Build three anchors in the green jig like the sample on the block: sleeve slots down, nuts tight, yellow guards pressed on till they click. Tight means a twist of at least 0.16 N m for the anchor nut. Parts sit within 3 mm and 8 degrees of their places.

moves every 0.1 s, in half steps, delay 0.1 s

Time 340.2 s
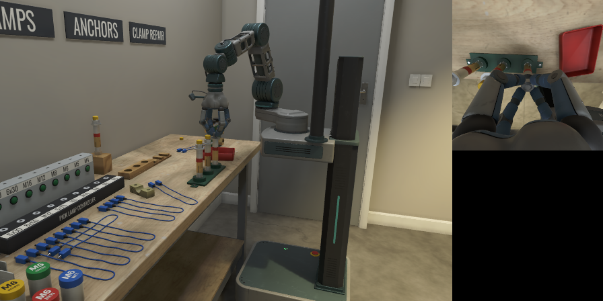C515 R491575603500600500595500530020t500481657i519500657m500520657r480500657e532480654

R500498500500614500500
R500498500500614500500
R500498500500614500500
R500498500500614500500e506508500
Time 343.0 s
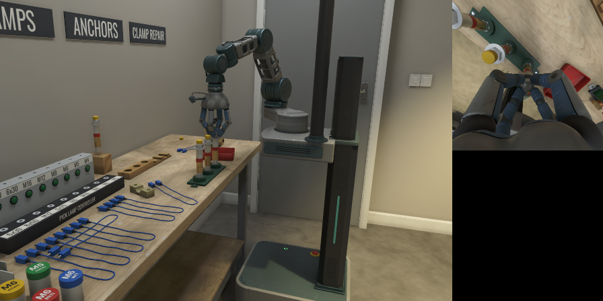C515 R491575602500600499533501595023t500479658i521500658m500522658r479500658e536486654

hold
Rt500498500m500501500r498500500
Rt500498500m500501500r499500500
R500500500501492499500i501500500
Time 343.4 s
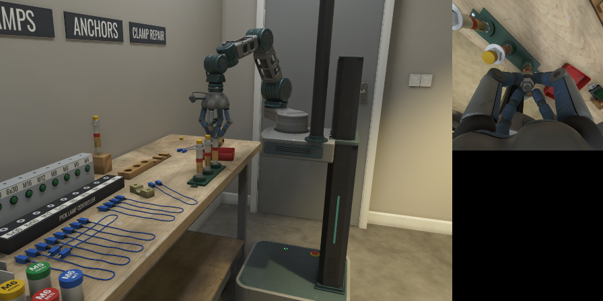C515 R491575602500600499532501595030t500476658i525500658m500525657r475500658e536485654

R500500500501454499500
R500500500500412500500
R500500500499390501500
R500500500500386500500
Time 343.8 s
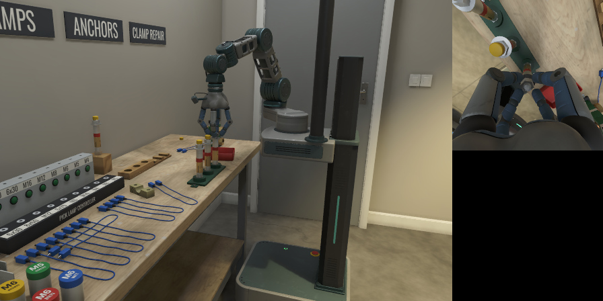C515 R491575602500600500491500600032t500474658i525500658m500526657r475500658e535484654

R500500500500386500500
R500500500500386500500
R500500500500386500500e500500500
R500500500500388500500
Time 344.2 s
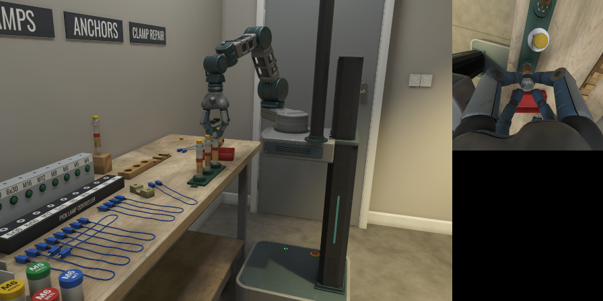C515 R491575603500600500421500561032t500474658i525500658m500526657r475500658e534483654

R500500500500388500500
R500500500500386500500
R500500500501386501500
R500500500501386501500
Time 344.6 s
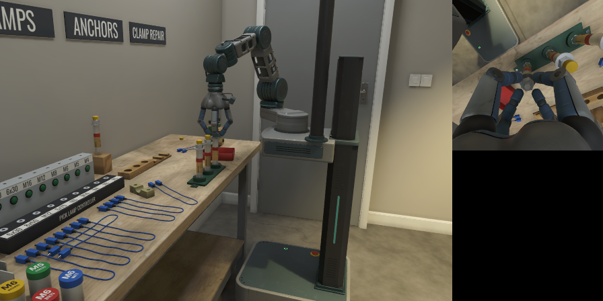C515 R491575603500600500401500483032t500474658i525500658m500526657r475500658e533482654

R500500500500386500500
R500500500500386500500e500502500
R500498500500386500500
R501498501500386500500
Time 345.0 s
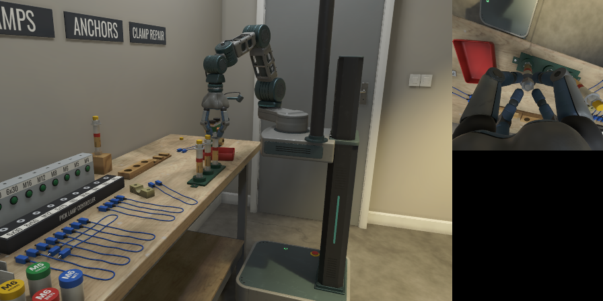C515 R491575602500600500445500416032t500474658i525500658m500526657r475500658e533482654

R500500500500388500500
R500502500501388501500
R500500500501386501500
R500500500500386500500
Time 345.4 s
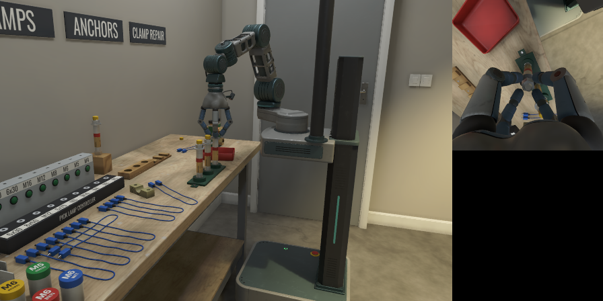C515 R491575603500600500524500403032t500474658i525500658m500526657r475500658e532481654

R500500500500386500500
R500500500500386500500
R500500500501386501500e501500499
R500500500501386501500
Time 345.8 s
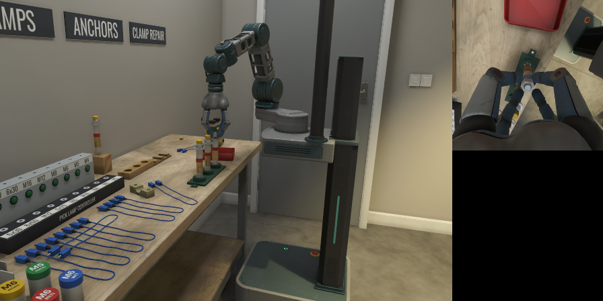C515 R491575603500600500587500452032t500474658i525500658m500526657r475500658e532480654

R500498500500386500500
R500500500500388500500
R500500500500388500500
R501500501500394500500
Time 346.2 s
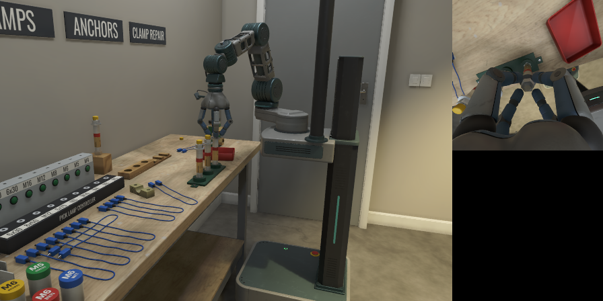C515 R491575602500600500595500531032t500474658i525500658m500526657r475500658e531480654

R500500500500432500500
R500500500500474500500
hold
R500500500500500500500t500505500i495500500m500495500r505500500
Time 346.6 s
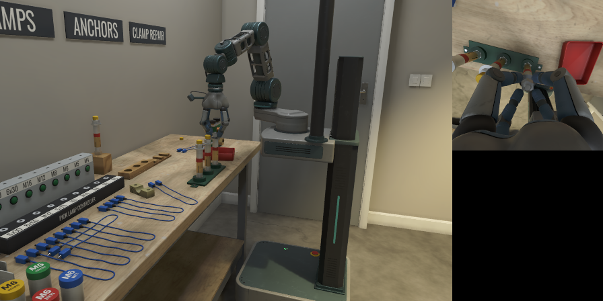C515 R491575603500600500575500566032t500474658i525500658m500526657r475500658e531479654

hold
Rt500505500i495500500m500495500r505500500
Rt500505500i495500500m500495500r506500500
Rt500501500i494500500m500498500r500500499
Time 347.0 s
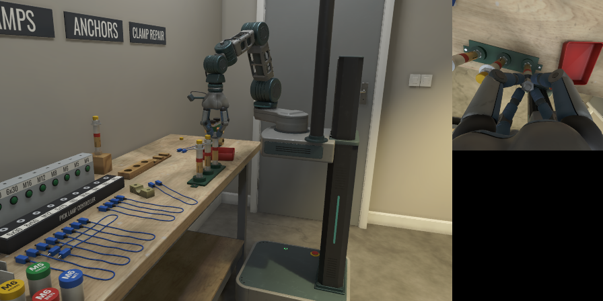C515 R491575602500600500575500566023t500479658i521500658m500521658r479500658e531479654

Rt500503498i494500497m500495497r506500497
Rt500507496i489500494m500489494r512500494
Rr513500494
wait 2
R500498500500546500500e506506503
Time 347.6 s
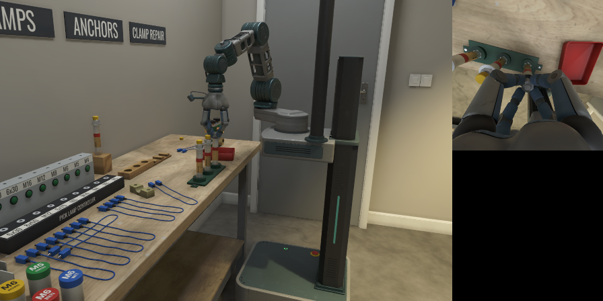C515 R491576602500600500575500566020t500481657i519500657m500520657r479500657e531479654

R500498500500592500500
R500498500500612500500
R500498500500612500500t500508497i488500494m500488495r514500494
R500498500500614500500t500509496i486500493m500486494r515500493
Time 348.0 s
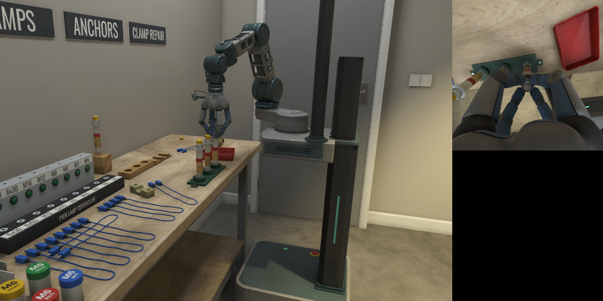C515 R491576602500600500599500510020t500481657i519500657m500520657r479500657e531480654

R500498500500614500500m500486493r516500492
R500498500500614500500
R500498500500614500500e506508500
R500498500500614500500
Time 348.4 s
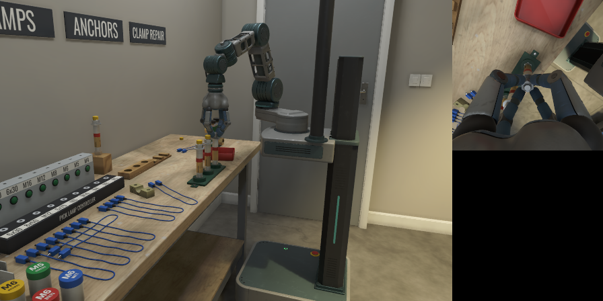C515 R491576602500600500575500434020t500481657i519500657m500520657r480500657e532481654

R501498501500614500500
R500498500500614500500
R500498500500614500500
R500498500500614500500
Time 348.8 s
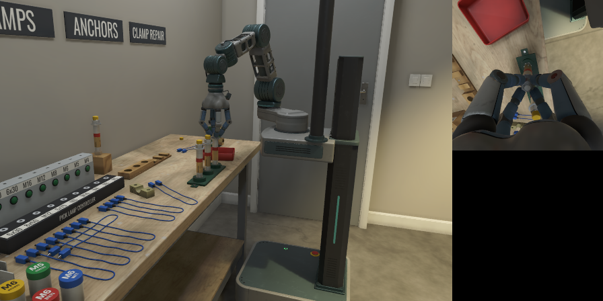C515 R491576602500600500503500400020t500481657i519500657m500520657r480500657e532481654

R499498501500614500500
R499498501500614500500e504508501
R500498500500614500500
R500498500500614500500
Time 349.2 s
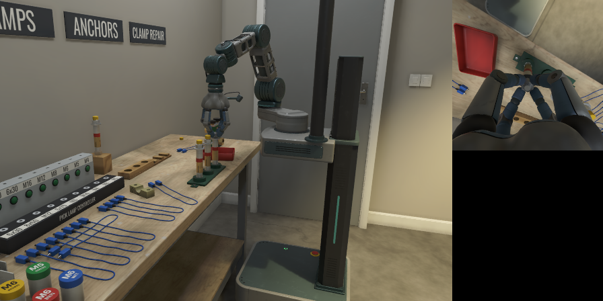C515 R491576603500600501428500430020t500481657i519500657m500520657r480500657e533483654

R500498500499614501500
R500498500499614501500
R501498501499614499500
R500498500499612499500e507510501
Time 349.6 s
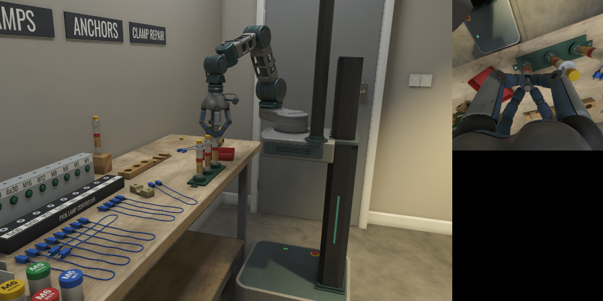C515 R491576602500600500400500505020t500481657i519500657m500520657r480500657e533483654

R500498500500614500500
R501498501500614500500
R500498500500614500500
R500498500500614500500
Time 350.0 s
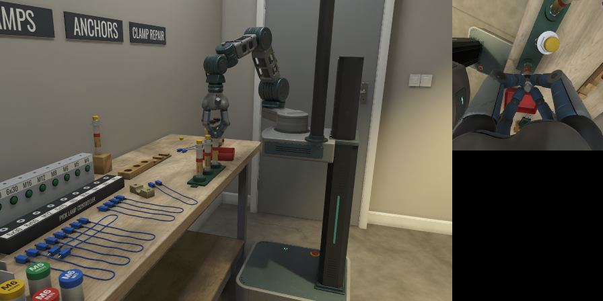C515 R491576602500600500436500577020t500481657i519500657m500520657r480500657e534484654

R500498500500614500500
R500498500500614500500
R500498500500606500500t500507497i489500495m499489495r512500495e508510500
R501498501500568500500t500502499i496500498m500496498r504500498
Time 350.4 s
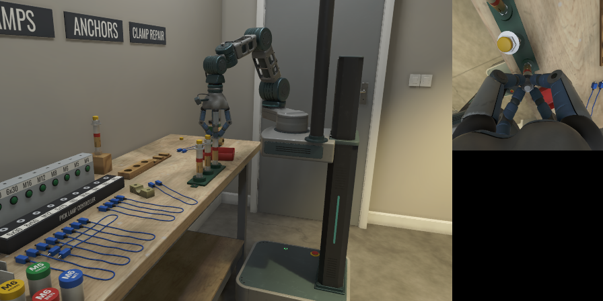C515 R491576602501600500512500599020t500481657i519500657m500520657r480500657e535485654

Rt500499500i501500500m500501500r499500500
R500498500501504501500t500497500i503500500m500503500r497500500
Rt500495500i505500500m500505500r495500500
R500500500500500500500
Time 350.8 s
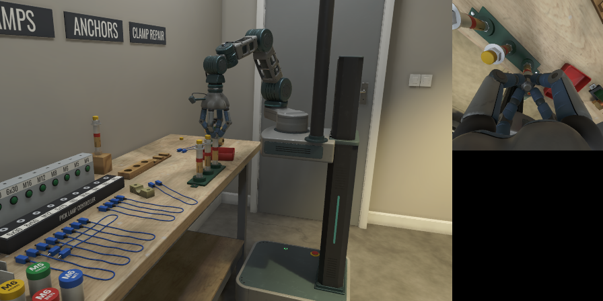C515 R491576602500600500532500595025t500478657i522500658m500522657r477500658e535486653

Rm500502500r498500500
Ri502500500m500501500
R500500500500492500500t500499500
R500500500500454500500m500501500
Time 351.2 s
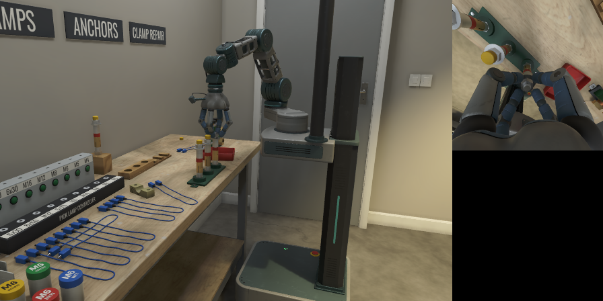C515 R491576602500600500532500595031t500475657i525500658m500525657r474500658e535486654

R500500500500412500500
R501500501500390500500
R501500501500386500500
R500498500500386500500
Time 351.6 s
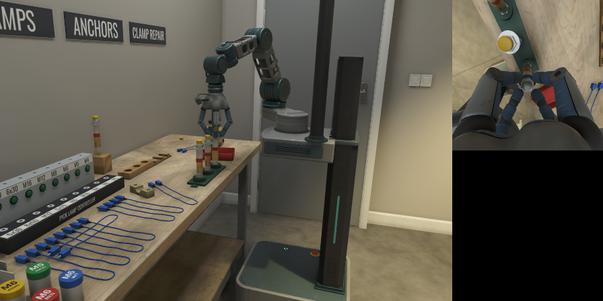C515 R491576603500600500471500596033t500474657i526500658m500526657r474500658e534484654

R499500499500388500500
R500500500500388500500
R500500500500386500500e500500500
R500500500500386500500
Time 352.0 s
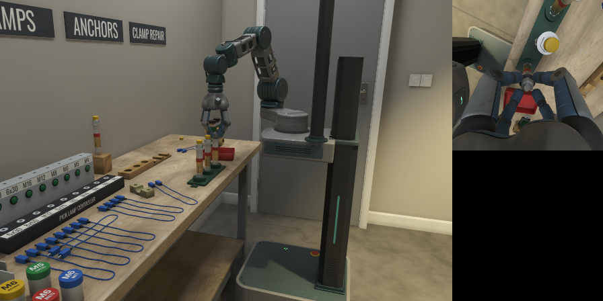C515 R491576603500600500410500544033t500474657i526500658m500526657r474500658e534483654

R500500500500386500500
R500500500500386500500
R500500500500386500500
R500498500500386500500
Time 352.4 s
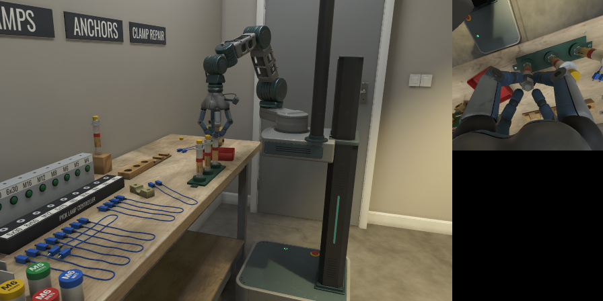C515 R491576602500600500407500464033t500474657i526500658m500526657r474500658e533482654

R500500500501386501500
R500500500501388501500e501500499
R500500500500388500500
R501500501500386500500
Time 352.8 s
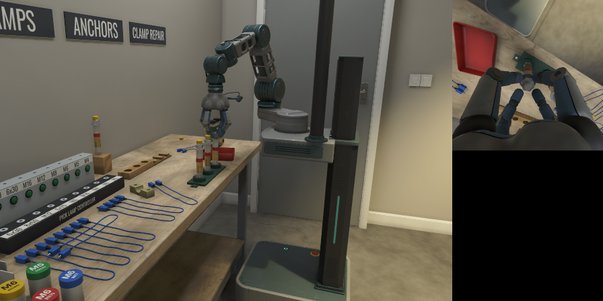C515 R491576602500600500463500407033t500474657i526500658m500526657r474500658e532482654

R500500500500386500500
R500500500501386501500
R500500500501386501500
R500500500500386500500
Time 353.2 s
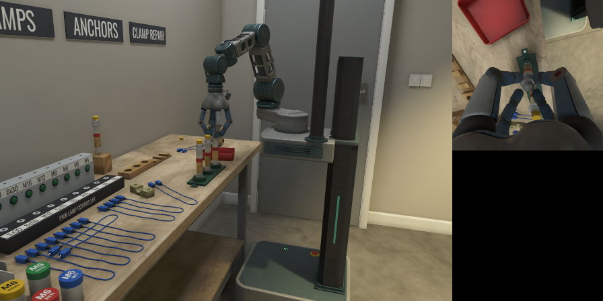C515 R491576603500600500543500410033t500474657i526500658m500526657r474500658e532481654

R500500500500386500500e500500500
R500500500500388500500
R500498500500388500500
R500500500500386500500
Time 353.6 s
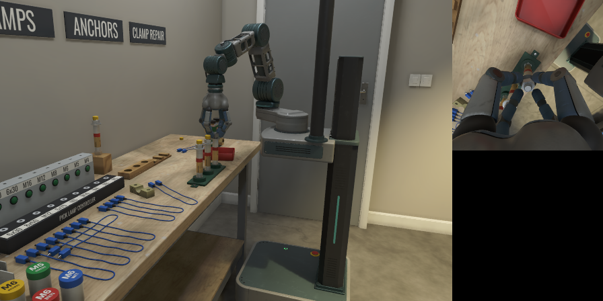C515 R491576603500600500595500470033t500474657i526500658m500526657r474500658e531480654

R500500500501386501500
R500498500500386503500
R500500500500394500500e503502503
R500500500500432500500
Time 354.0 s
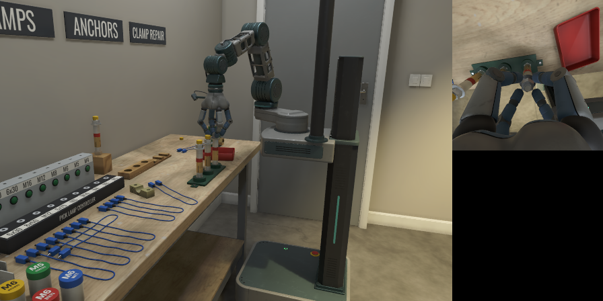C515 R491576602500600500587500549033t500474657i526500658m500526657r474500658e531480654

R501500501500474500500
hold
R500500500t500505500i495500500m500495500r506500500
hold
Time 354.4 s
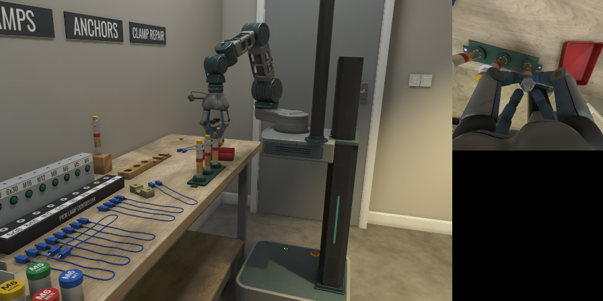C515 R491576603500600500575500566033t500474657i526500658m500526657r474500658e531480654

Rt500505500i495500500r506500500
Rt500505500i495500500m500495500r506500500
Rt500500499i495500500m500499500r501500499
Rt500502499i497500499m500497499r504500498
Rt500506497i491500496m500491496r510500495
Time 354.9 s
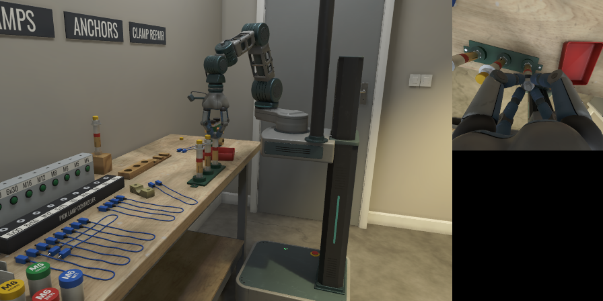C515 R491576602500600500575500566023t500479657i520500658m500521658r479500658e531480654

Rt500508497i490500494m500489495r514500494
Ri490500494m500489495r513500494
hold
Ri490500495
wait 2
R500500500500546500500
R500500500500590500500
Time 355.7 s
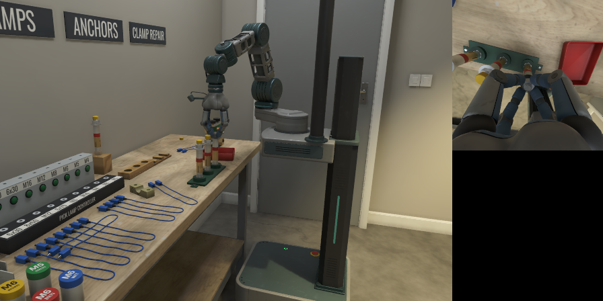C515 R491576602500600500582500557021t500480657i520500657m500520657r480500658e531480654

R500500500500612500500
R500500500500614500500t500507496i488500494m500487493r514500493
R500500500500614500500t500508496i486500493m500486493r516500492
R500500500500614500500t500509496m500485493
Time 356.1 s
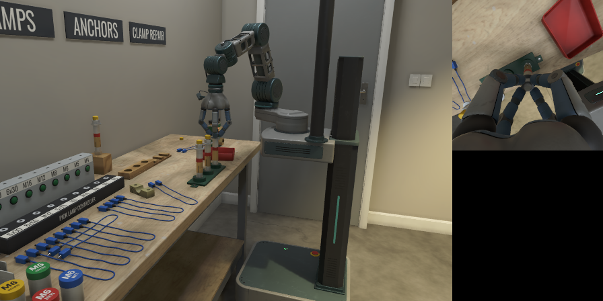C515 R491576602500600500598500479021t500480657i519500657m500520657r481500658e531480654

R500498500500614500500e506508500
R500498500500614500500
R500500500500614500500
R500500500500614500500
